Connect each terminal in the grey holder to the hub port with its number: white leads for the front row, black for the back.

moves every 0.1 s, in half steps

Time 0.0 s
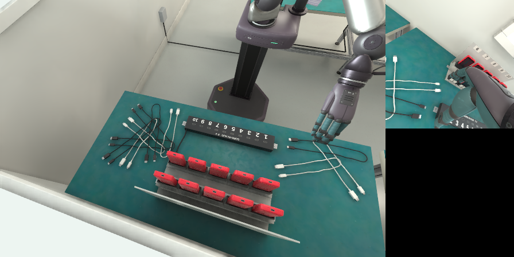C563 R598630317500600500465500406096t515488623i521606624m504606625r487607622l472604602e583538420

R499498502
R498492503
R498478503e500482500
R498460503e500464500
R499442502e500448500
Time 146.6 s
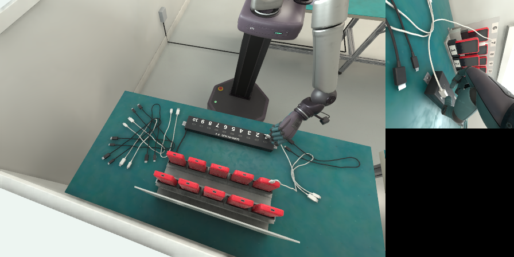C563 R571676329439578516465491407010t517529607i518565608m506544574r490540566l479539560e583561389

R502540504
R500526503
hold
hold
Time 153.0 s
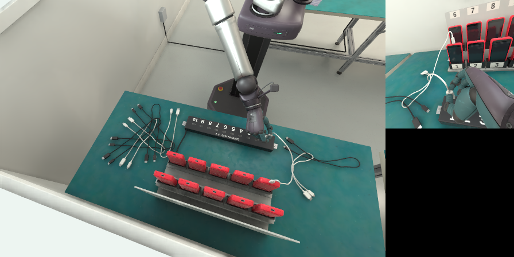C563 R568667323567567466457497410000t516536606i519554608m507545563r490543556l478542551e508574418

Rt502510495i502489493m500501499
Rt502509496i502491494
hold
Rm500500501
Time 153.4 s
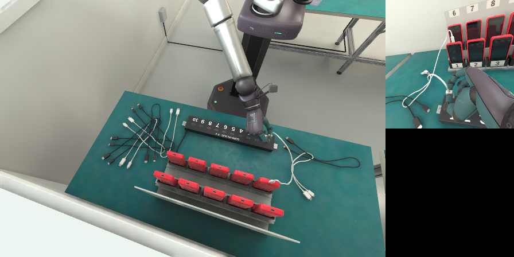C563 R568668323567566467458498409000t517536607i523553608m507546562r490543556l478542551e507575418

hold
hold
R502500501
hold
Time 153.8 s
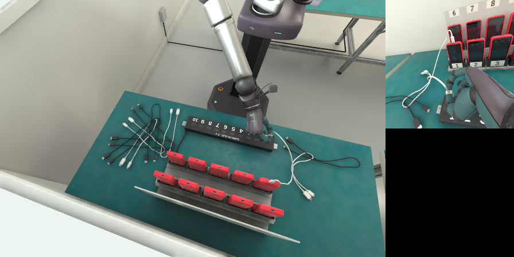C563 R568668323567566467458498409000t517536607i524553608m507546563r490543556l478542551e507575418

hold
hold
hold
R500516503508500493500t503509495
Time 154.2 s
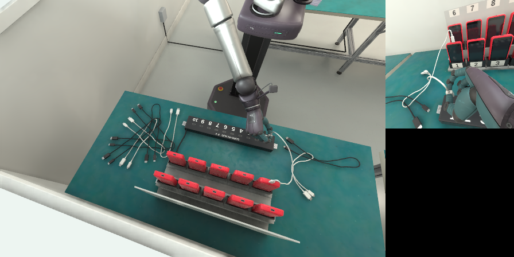C563 R568668322567566467458498409000t517536607i524553608m507546563r490543556l478542551e507575418

R500532503516500489500
R498540503
R498536503510500493500
R499524504
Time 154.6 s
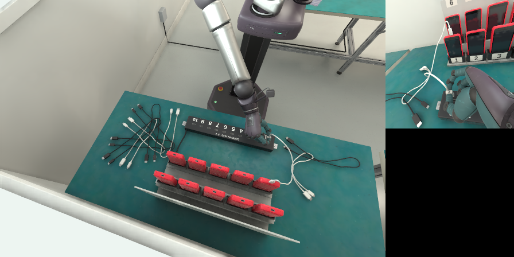C563 R568673323571565471458506410000t517536607i524553608m507546563r490543556l478542551e506580418

hold
hold
Rt504509495i497491494
hold
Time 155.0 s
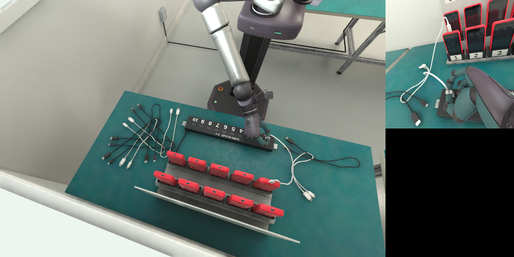C563 R568674323571564472458507410000t517536607i523553608m507546563r490543556l478542551e506582418

hold
hold
hold
hold
hold
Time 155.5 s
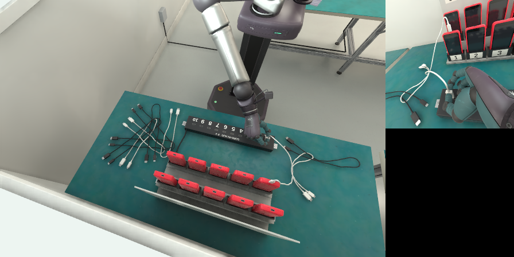C563 R568674323571564472458507410000t519536606i522553608m507546563r490543556l478542551e506582418

R500504500498500503500
R498506499
R498508499495500504500
R500508500
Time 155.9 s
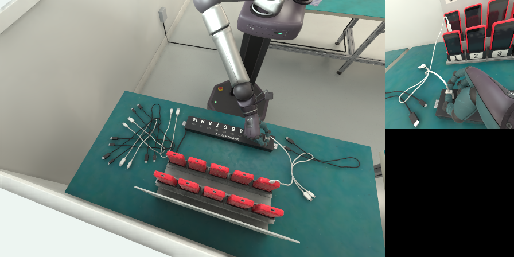C563 R568675323570565471458505409000t519536606i522553608m507546563r490543556l478542551e506582417

R499506502
R500504503500500500500
R499504502
hold
Rt502510495
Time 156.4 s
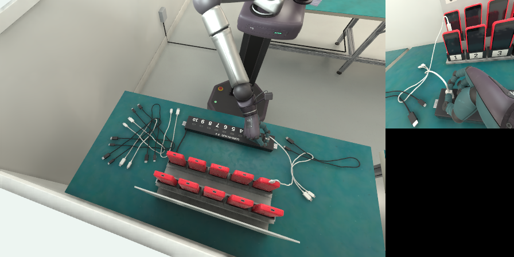C563 R568676323570565470458504409000t519535606i522553608m507546563r490543556l478542551e506584417

Rt502512494i499489493
Rt503514492i500487491
Rt503516491i501486490
Rt503518490i502484489
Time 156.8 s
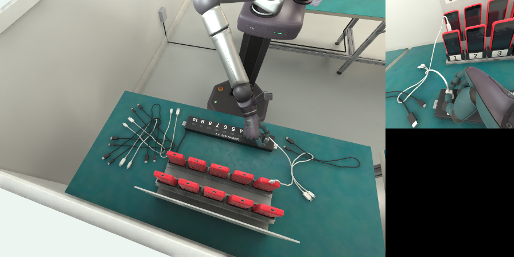C563 R567676322570565470458504409000t520535606i519554608m507546563r490543556l478542551e506584417

Rt502520488i504483488
hold
hold
R505502504502494504500
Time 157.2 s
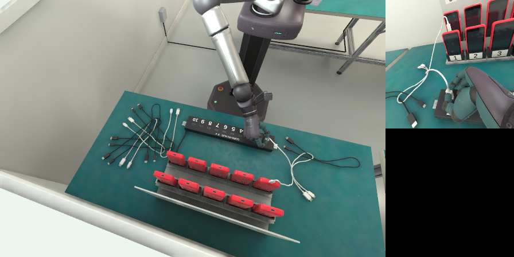C563 R567676322570565470458504409000t520536607i519554608m507546563r490543556l478542551e506584417

R505502504502488507500
R505504504500484507500
R504504505498486503500
R502504507494492498500
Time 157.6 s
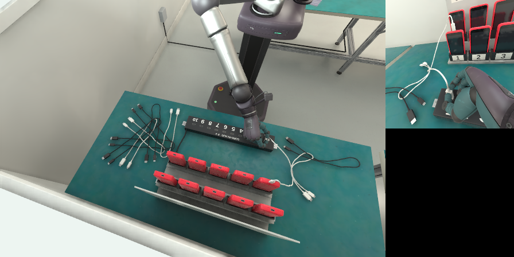C563 R568676322570567475464502407000t520536607i519554608m507546563r490543556l478542551e505585418

R502506507494500495500
R502506507496508492500
R502506507499516492500
R502506507503520490500
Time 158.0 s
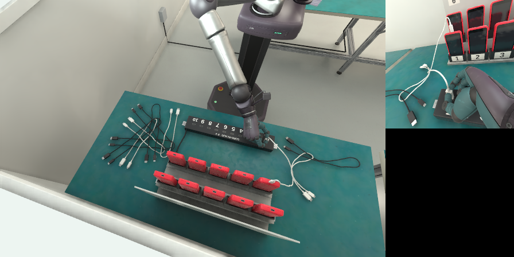C563 R567676322571564470460501408000t520536607i519554608m507546563r490543556l478542551e503589420

R502506507506522492500
R502506504509520494500
R502506504510514497500t501519488i504482487
R503506502509506502500
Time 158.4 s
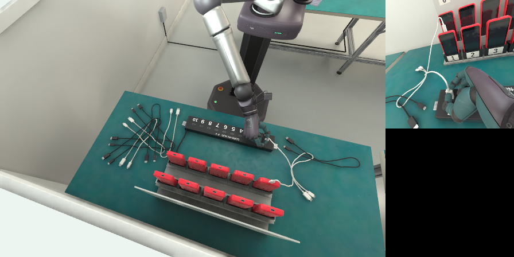C563 R567676322570563466452506413000t520536606i519554608m507546563r490543556l478542551e506583417

R503506502508500503500
R505506504502490507500
R505506504498486506500
R504506505495486504500
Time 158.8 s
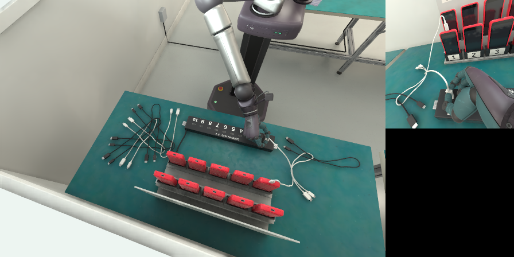C563 R567676322569565469455505411000t520536606i519554608m507546563r490543556l478542551e507582416

hold
hold
hold
hold
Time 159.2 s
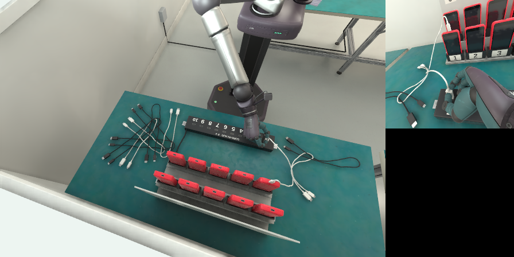C563 R567676322570565470457504410000t520536606i519554608m507546563r490543556l478542551e505584418

hold
R505504506502496501500
R508504506502490504500
R510504507504484508500
R511506506504478511500t500518489i504482486
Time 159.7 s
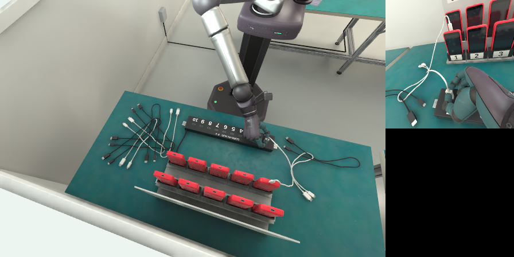C563 R568676322570566472460504408000t520536606i519554608m507546563r490543556l478542551e505585418

R510506507500478510500
R507508508496482505500
R504508508493492500500
R501508508492502494500
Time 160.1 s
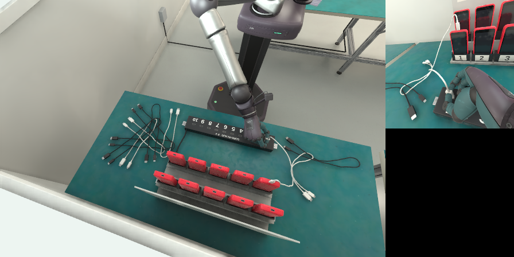C563 R568677323569569478469501405000t519536606i519554608m507546563r490543556l478542551e503589420

R502508507496512489500
R502508507499518487500
R502508507504524488500
R502508507507526490500
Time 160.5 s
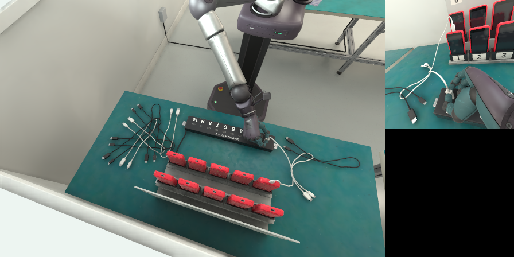C563 R568677323571564471462501408000t519536606i519554608m507546563r490543556l478542551e502590421

R504508505509522494500
R505508504512518497500
R505506504512508501500
R505506504511498506500
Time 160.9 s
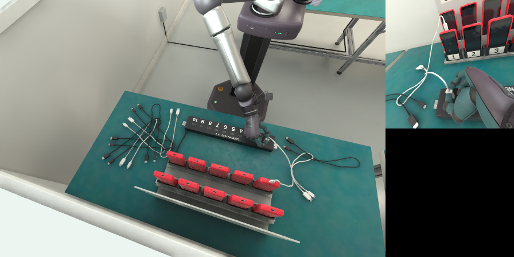C563 R568677323569564467453506412000t518536606i519555608m507546563r490543556l478542551e507582416

R505506504502488507500
R504506505498482506500
R504506505495484504500
hold
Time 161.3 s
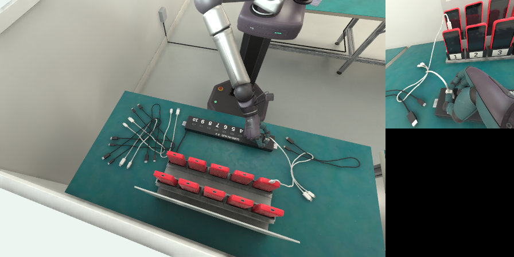C563 R568677323569566472459505409000t519536606i519555608m507546563r490543556l478542551e506583417

Rt500518489i504481485
R504506505
hold
hold
R505508506502496504500
